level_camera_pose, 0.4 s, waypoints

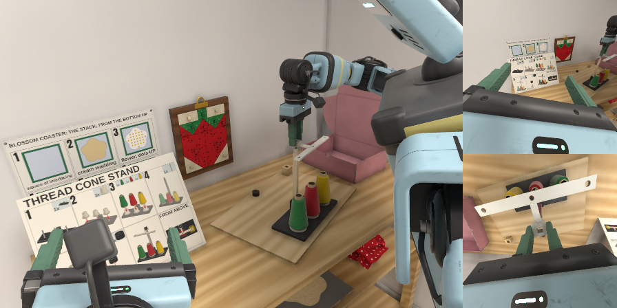R 171 360 895, 0 100 0, -63 0 -77, 26. L -141 214 274, -32 7 95, 92 27 29, 110. Base. Camera 633, -3 40 92, 100 8 0
R543590474500600500437500423026 L465554318468507595592527529110 B500500500

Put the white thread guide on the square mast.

R543596474500600500437500423000
